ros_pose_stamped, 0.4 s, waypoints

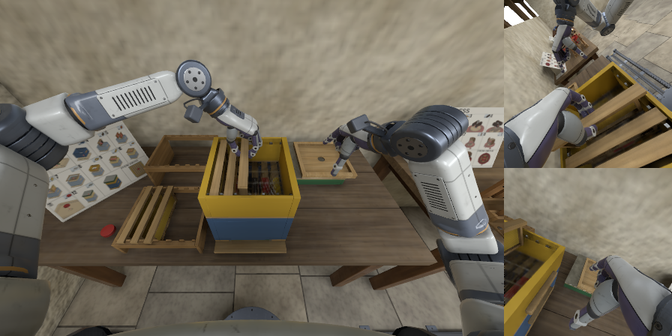R 498 -227 358, 16 25 -95, 99 -6 15, 71, tips 15 -12 123, 15 103 124, 6 43 74, -10 40 66, -22 39 60. L 507 23 361, 1 0 -100, 0 100 0, 19, tips 15 -30 124, 24 -64 125, 7 -64 125, -10 -43 56, -22 -42 51. Base. Head 0 46. Camera 131 0 684, 70 0 -72, 0 -100 0
right_pose: {position: {x: 0.4981, y: -0.2273, z: 0.3583}, orientation: {x: -0.712, y: -0.686, z: -0.149, w: 0.035}}
right_gripper: {position: 0.0709}
right_thumb: {thumb_x: 0.0152, thumb_y: -0.0124, thumb_z: 0.1230}
right_index: {index_x: 0.0153, index_y: 0.1035, index_z: 0.1245}
right_middle: {middle_x: 0.0065, middle_y: 0.0435, middle_z: 0.0742}
right_ring: {ring_x: -0.0102, ring_y: 0.0401, ring_z: 0.0657}
right_little: {little_x: -0.0217, little_y: 0.0387, little_z: 0.0598}
left_pose: {position: {x: 0.5069, y: 0.0229, z: 0.3610}, orientation: {x: 0.002, y: 1.000, z: -0.001, w: 0.004}}
left_gripper: {position: 0.0190}
left_thumb: {thumb_x: 0.0154, thumb_y: -0.0302, thumb_z: 0.1240}
left_index: {index_x: 0.0239, index_y: -0.0641, index_z: 0.1251}
left_middle: {middle_x: 0.0069, middle_y: -0.0641, middle_z: 0.1252}
left_ring: {ring_x: -0.0104, ring_y: -0.0429, ring_z: 0.0557}
left_little: {little_x: -0.0219, little_y: -0.0417, little_z: 0.0505}
base: {forward: 0.0000, left: 0.0000, turn_left: 0.000}
head: {pan: 0.001, tilt: 0.801}

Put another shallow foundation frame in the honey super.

right_pose: {position: {x: 0.4981, y: -0.2264, z: 0.3577}, orientation: {x: -0.712, y: -0.686, z: -0.149, w: 0.035}}
right_gripper: {position: 0.0707}
right_thumb: {thumb_x: 0.0157, thumb_y: -0.0115, thumb_z: 0.1230}
right_index: {index_x: 0.0152, index_y: 0.1056, index_z: 0.1242}
right_middle: {middle_x: 0.0066, middle_y: 0.0436, middle_z: 0.0751}
right_ring: {ring_x: -0.0102, ring_y: 0.0402, ring_z: 0.0658}
right_little: {little_x: -0.0214, little_y: 0.0387, little_z: 0.0598}
left_pose: {position: {x: 0.5069, y: 0.0249, z: 0.3230}, orientation: {x: -0.002, y: 1.000, z: 0.001, w: 0.000}}
left_gripper: {position: 0.0044}
left_thumb: {thumb_x: 0.0170, thumb_y: -0.0469, thumb_z: 0.1187}
left_index: {index_x: 0.0228, index_y: -0.0562, index_z: 0.1227}
left_middle: {middle_x: 0.0063, middle_y: -0.0553, middle_z: 0.1217}
left_ring: {ring_x: -0.0106, ring_y: -0.0432, ring_z: 0.0554}
left_little: {little_x: -0.0212, little_y: -0.0408, little_z: 0.0511}
base: {forward: 0.0000, left: -0.0001, turn_left: 0.000}
